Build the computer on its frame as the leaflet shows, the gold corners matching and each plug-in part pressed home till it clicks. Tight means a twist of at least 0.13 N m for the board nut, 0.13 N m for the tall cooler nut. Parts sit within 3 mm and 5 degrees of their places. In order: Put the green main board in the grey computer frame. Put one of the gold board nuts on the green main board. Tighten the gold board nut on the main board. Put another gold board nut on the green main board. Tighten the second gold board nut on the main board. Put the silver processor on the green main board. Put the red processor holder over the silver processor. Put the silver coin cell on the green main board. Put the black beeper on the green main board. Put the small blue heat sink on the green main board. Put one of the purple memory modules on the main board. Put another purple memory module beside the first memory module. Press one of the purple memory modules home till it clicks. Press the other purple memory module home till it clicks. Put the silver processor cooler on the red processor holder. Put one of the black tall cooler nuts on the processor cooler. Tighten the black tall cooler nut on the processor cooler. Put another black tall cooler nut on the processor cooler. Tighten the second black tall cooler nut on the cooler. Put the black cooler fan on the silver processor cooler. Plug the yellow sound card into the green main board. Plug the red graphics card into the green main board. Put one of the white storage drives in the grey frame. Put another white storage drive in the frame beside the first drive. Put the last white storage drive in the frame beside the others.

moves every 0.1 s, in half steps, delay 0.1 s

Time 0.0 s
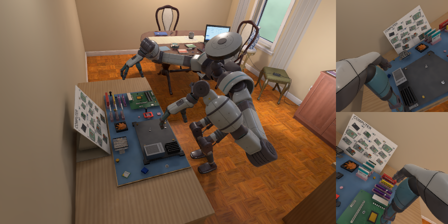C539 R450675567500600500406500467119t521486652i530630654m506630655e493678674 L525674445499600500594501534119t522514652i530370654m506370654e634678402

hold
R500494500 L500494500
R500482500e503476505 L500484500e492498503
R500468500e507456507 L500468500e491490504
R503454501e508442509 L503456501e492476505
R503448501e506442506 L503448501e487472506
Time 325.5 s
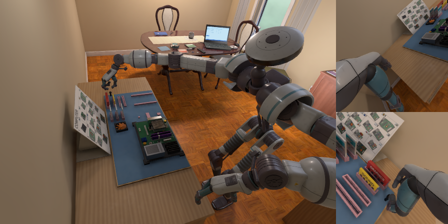C539 R398716581501600498422500437011t524536633i526581635m509554593e526649592 L565677341500600499600500500119t522514652i530370654m506370654e702611318

R500522504
hold
hold
R499498498
hold
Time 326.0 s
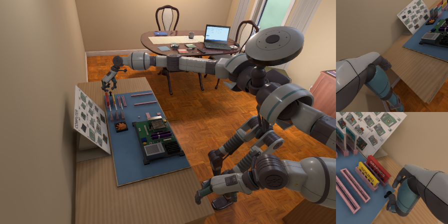C539 R398720582500600499423500437011t524536633i526581635m509554593e526651591 L565676341500600499600500500119t522514652i530370654m506370654e702611318

R499506498
R500516500501500502500
R500522500
R500518500
R502512499
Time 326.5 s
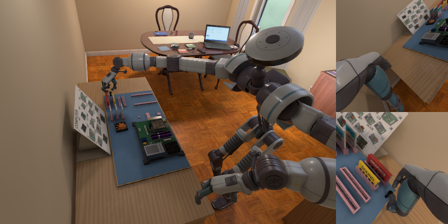C539 R397723582500600500423500437011t524536633i526581635m509554593e526652590 L565677341500600499600500500119t522514652i530370654m506370654e702611318

R500508500
R500506500
hold
hold
hold
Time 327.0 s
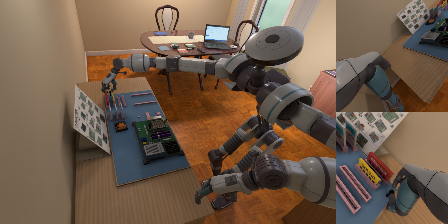C539 R397725582500600500423500437011t524536633i526581635m509554593e525653590 L565677341500600499600500500119t522514652i530370654m506370654e702611318

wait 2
Rt500501500i500498500
Rt501504500i501495500
Ri501495500
Ri500495500
Rt500503500i500495500
Ri501495500
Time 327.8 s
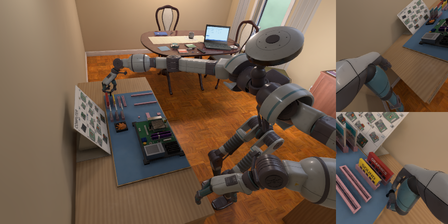C539 R397725582500600500423500437004t524540634i527574636m509554593e525653590 L565677341500600499600500500119t522514652i530370654m506370654e702611318

Rt500499499i500499499
Rt500501498i500497498m500500499
Rt501505497i501496497m500499496
Rt501507497i501495497
Rm500500496
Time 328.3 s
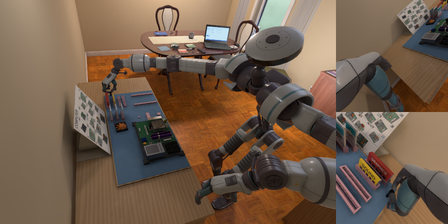C539 R397725582500600500423500437003t524539633i527573635m509553590e525653590 L565677341500600499600500500119t522514652i530370654m506370654e702611318

Ri501494498m500500496
Rm500500496
Rm500500496
Rm500500496
hold
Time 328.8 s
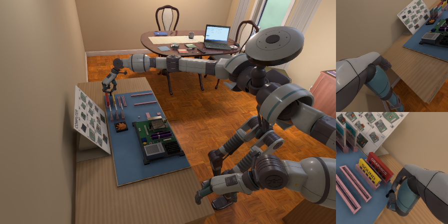C539 R397724582500600500423500437003t524539633i527573635m509554584e525653590 L565677341500600499600500500119t522514652i530370654m506370654e702611318

Rm500500496
R501498502
R501494502
R500484500m500502499e502486506
R499474498e501480509
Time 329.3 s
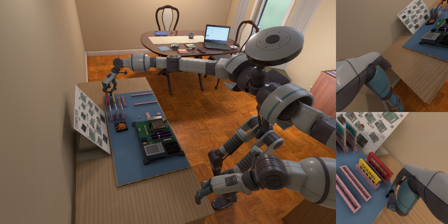C539 R397723582500600500423500437004t524539633i527573636m509554580e526652591 L565677341500600499600500500119t522514652i530370654m506370654e702611318

R499462498
R500456500
R503450498500498500500
R517450489500492500500
R535452473500480500500
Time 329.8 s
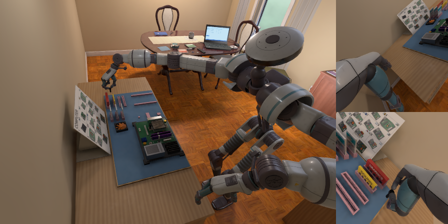C539 R398712581499600500424500435004t524539633i527573636m509556579e528647596 L565677341500600499600500500119t522514652i530370654m506370654e702611318

R565456449499462498500
R589462428499448498500m500500499e540486555
R601470420499440498500t501507497i501493496e539488549
R603478419499438498500e531492537
R602486418498438497500e523498525
